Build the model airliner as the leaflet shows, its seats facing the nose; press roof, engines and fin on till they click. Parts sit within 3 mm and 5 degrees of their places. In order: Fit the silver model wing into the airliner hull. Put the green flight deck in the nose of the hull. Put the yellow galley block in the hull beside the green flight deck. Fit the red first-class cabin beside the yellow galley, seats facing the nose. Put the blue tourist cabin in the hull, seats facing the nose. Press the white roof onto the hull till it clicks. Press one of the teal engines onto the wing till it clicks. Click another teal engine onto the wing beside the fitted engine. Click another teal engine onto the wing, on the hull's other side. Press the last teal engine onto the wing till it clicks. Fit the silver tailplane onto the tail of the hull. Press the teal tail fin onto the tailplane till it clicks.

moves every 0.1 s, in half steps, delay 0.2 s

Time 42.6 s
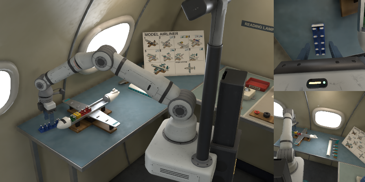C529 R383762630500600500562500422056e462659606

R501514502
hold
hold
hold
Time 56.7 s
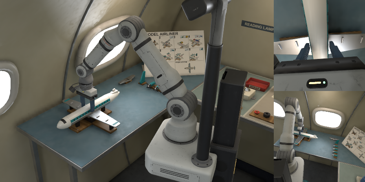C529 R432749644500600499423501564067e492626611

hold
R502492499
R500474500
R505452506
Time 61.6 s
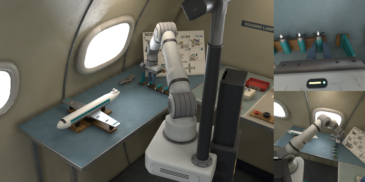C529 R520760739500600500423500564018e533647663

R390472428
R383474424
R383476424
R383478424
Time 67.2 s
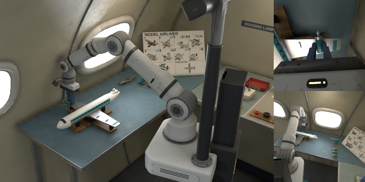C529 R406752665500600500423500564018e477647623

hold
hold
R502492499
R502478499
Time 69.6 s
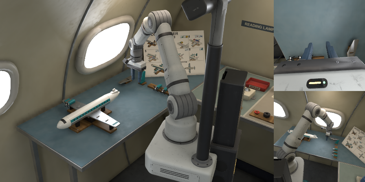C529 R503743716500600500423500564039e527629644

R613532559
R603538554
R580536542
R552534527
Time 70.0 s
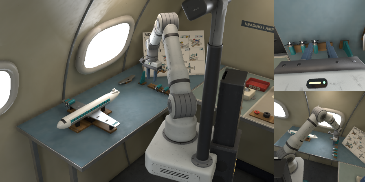C529 R525749728500600500423500564039e537635653

R524524513
R507512505
hold
hold
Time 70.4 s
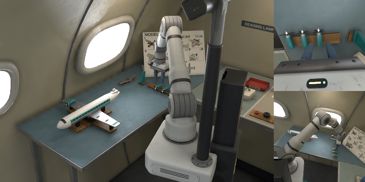C529 R533755732500600500423500564039e540639657

hold
R499510498
R499522498499500498500
R499534498
R500538500
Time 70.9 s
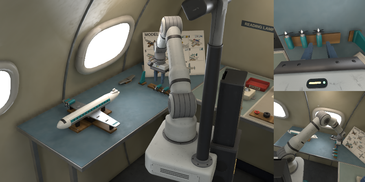C529 R532757732500600500423500564039e540640658

R500536500
R500526500500500500471
R500514500
hold
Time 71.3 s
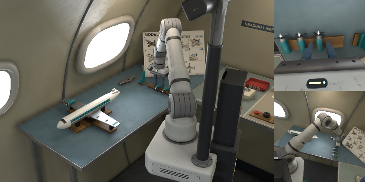C529 R532764732501600499423501564039e539644661

hold
hold
hold
hold
hold
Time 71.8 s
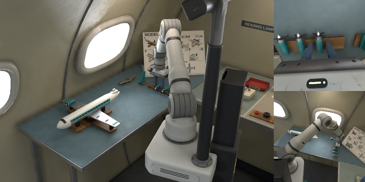C529 R532764732501600499423501564036e539644661

R500500500
hold
R500498500
R500486500
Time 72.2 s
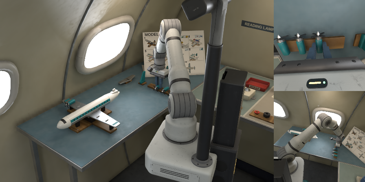C529 R532764732501600499423501564018e539644661

R499466498
R485440489
R467422476
R437416459
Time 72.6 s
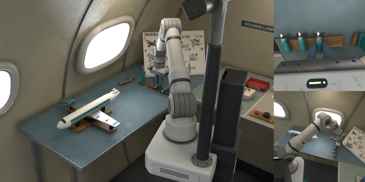C529 R532758731501600499423501564018e539640658

R415422443
R398436432
R391448427
R387460425
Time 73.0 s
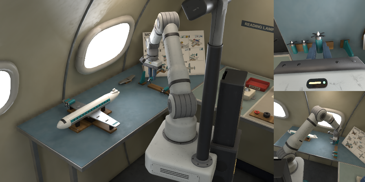C529 R516743721501600500423501564018e533629646

R387466425
R386472424
R386476424
R384482422
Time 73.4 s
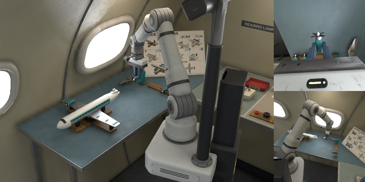C529 R493735706501600500423501564018e524623635

R384486422
R384492422
R384494422
R383498424
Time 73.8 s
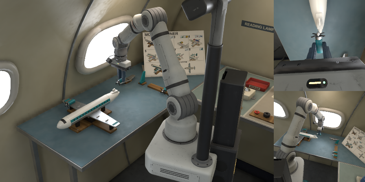C529 R470732690501600500423501564018e515621627

R383502424
R383508424
R384514422
R386522424
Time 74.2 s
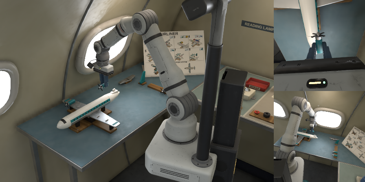C529 R446733674501600500423501564018e504623621

R388532427
R400550435
R417562445
R449560465
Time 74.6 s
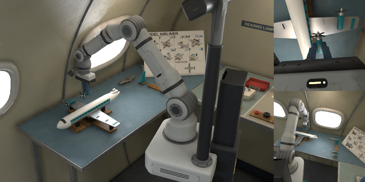C529 R424739660502600500423501564018e490630617

R477546485
R496524498
hold
hold
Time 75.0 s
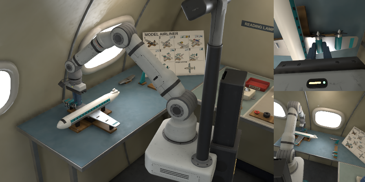C529 R417749655501600499423501564018e483636617

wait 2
R500502500
R500504500
R500508500
R500510500
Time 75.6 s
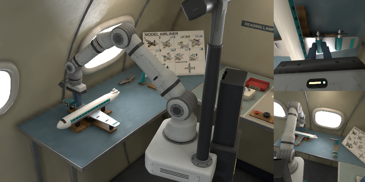C529 R417749655501600499423501564018e483636617

R500512500
R500512500
R502512499
R502512499
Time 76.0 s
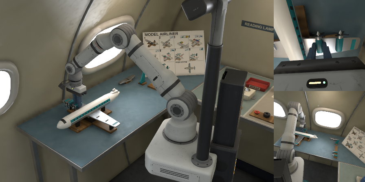C529 R417751655501600499423501564018e482637618

R502514499
R500518500500500500500
R500524500
R500528500
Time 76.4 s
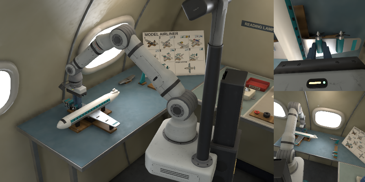C529 R417752655501600500423501564018e482637618

R500532500
R497502503
R500502500
hold
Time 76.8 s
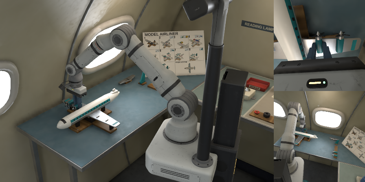C529 R417752655500600500423500564018e482637618

hold
hold
hold
R502502499
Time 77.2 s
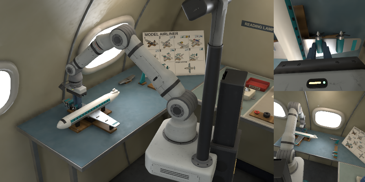C529 R417752655500600500423501564018e482637618

R502500499
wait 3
R501504502
R501508502
R503512500
R502516499
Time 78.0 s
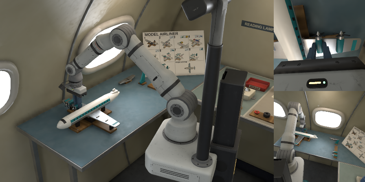C529 R417752655500600500423500564018e482637618

R502522499
R502526499
R502532499
R502536499
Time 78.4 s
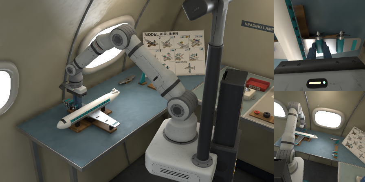C529 R417752655500600500423500564018e482637618

R502540499
R503544500
R498502501499500498500
R500502500
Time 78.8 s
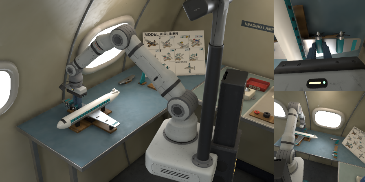C529 R417752655500600500423499564018e482638618

hold
R500502500
hold
hold
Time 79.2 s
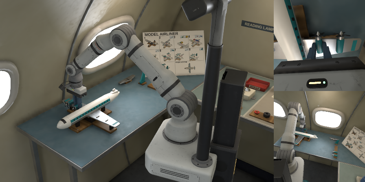C529 R417753655500600500423500564018e482637618

R503500500
R503498500
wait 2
R500498500500500500513
hold
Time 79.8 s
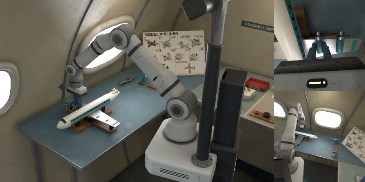C529 R417753655500600500423500564018e482637618

hold
hold
R500492500
R500476500
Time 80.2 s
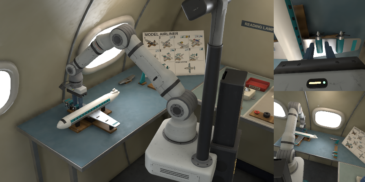C529 R417752655500600500423500564031e482637618

R511454504
R530434514
R560432531499500498508
R589444550
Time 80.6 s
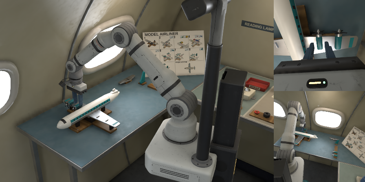C529 R419744656500600500423500564031e487633617

R611462560
R620476564
R622486564
R621496565
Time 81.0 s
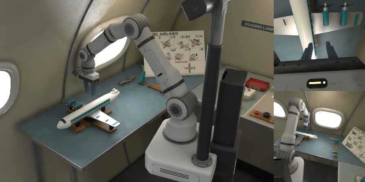C529 R439735667500600499423501564039e500624619

R622500567
R622504567
R624506566
R621510565
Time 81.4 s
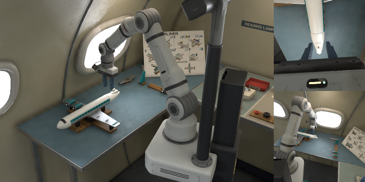C529 R464735681500600499423501564039e512620623

R621512565
R621516565
R621518565
R619520567
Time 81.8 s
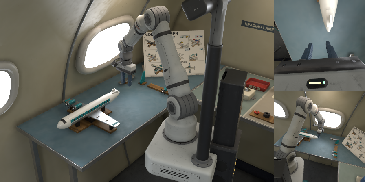C529 R488737694500600499423501564039e522619629

R619522567
R621524565
R620528564
R618532565
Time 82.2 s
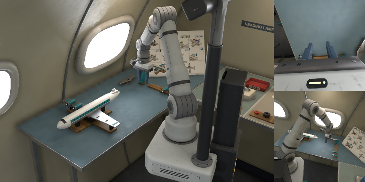C529 R513742707500600499423501564039e532623638

R613538562
R603544557
R582544544
R550538528
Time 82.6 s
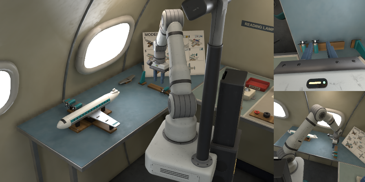C529 R536749719500600499423501564039e542629648

R523526515
R507512505
hold
hold
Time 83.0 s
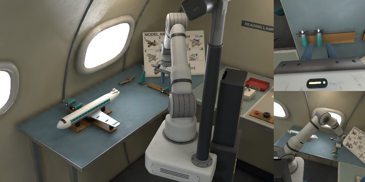C529 R543755723500600499423501564039e545634653

hold
R500510500
R500520500501500502500
R500532500
R500536500
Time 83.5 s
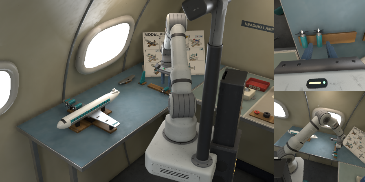C529 R543757723500600499423501564039e545635654

R500536500
R500528500500500500471
R500514500
hold
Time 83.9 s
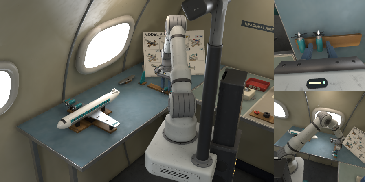C529 R543764723500600500423500564039e545638657

hold
hold
hold
R500496500
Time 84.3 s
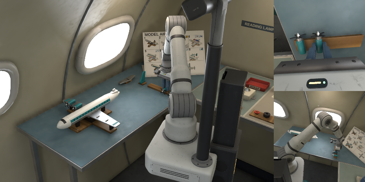C529 R543764723500600500423500564018e545638657

R500486500
R495472494
R472466474
R445468447
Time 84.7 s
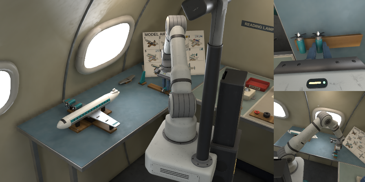C529 R543762723500600500423500564018e545637656

R421472425
R408472413
R403474407
R401476405
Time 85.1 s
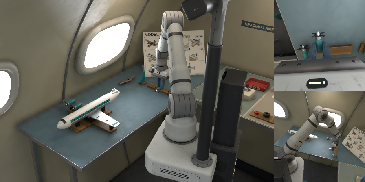C529 R529756710500600500423500564018e538628646

R401478405
R401478405
R400478407
R400480407
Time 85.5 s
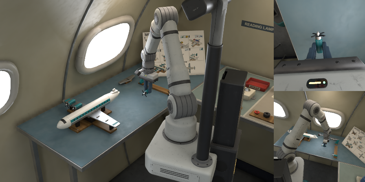C529 R509751691500600500423500564018e529620634

R400482407
R401482405
R400484407
R400486407
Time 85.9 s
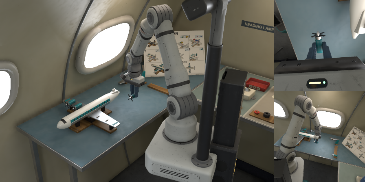C529 R489747672500600500423500564018e521616622

R399488405
R399488405
R399492405
R400496407
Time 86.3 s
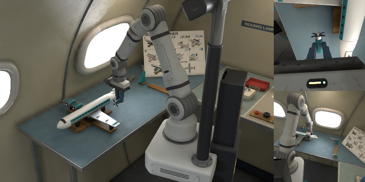C529 R469744653501600500423500564018e514614612

R404504411
R414512421
R441522445
R467528470
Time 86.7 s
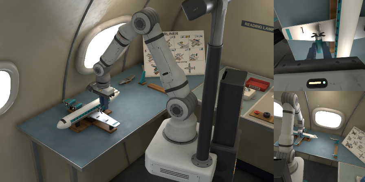C529 R450745635501600500423500564018e505616605

R487520490
hold
hold
hold
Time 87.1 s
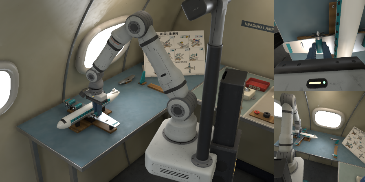C529 R445749631500600500423500564018e500618604

R501500502
R501502502
R500506500
R500510500
R500512500
R500512500
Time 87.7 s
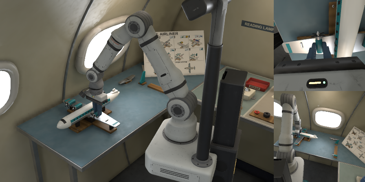C529 R446750631500600500423500564018e499619605

R500512500
R500512500
R500512500
R500516500
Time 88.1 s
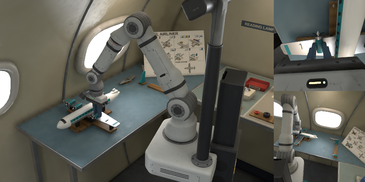C529 R446752631500600500423500564018e498620605

R500520500
R500524500
R500530500
R500534500
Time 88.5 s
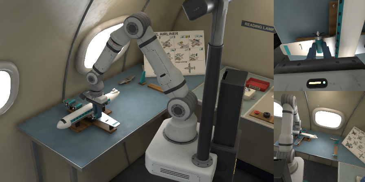C529 R446752631500600500423500564018e498620605

R497502503
R498500501
hold
R500500500
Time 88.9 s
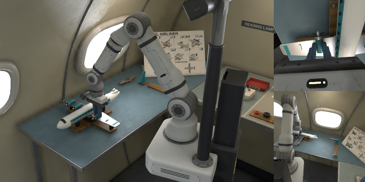C529 R445752631500600500423500564018e498620605

hold
hold
R502498499
hold
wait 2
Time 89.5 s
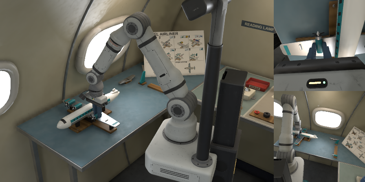C529 R445752631500600500423500564018e498620605

R500498500500500500513
hold
hold
hold
hold
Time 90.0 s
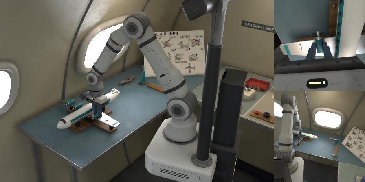C529 R445752631500600500423500564029e498620605

hold
R500490500
R500476500
R515464511
R543462532
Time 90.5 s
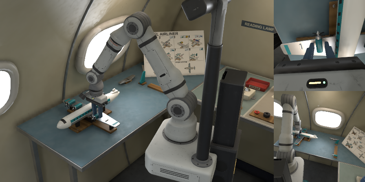C529 R445750631500600500423500564031e499619605

R573470556500500500508
R593482573
R604494582
R609500586
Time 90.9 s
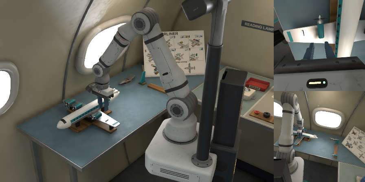C529 R458744641500600500423500564038e509614607

R611504584
R611504584
R609506586
R611508587
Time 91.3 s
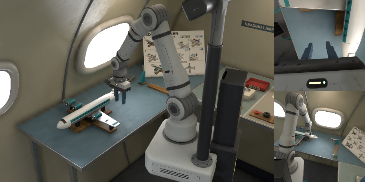C529 R480744658499600499423500564039e519613613

R611510587
R611510587
R609510586
R609512586
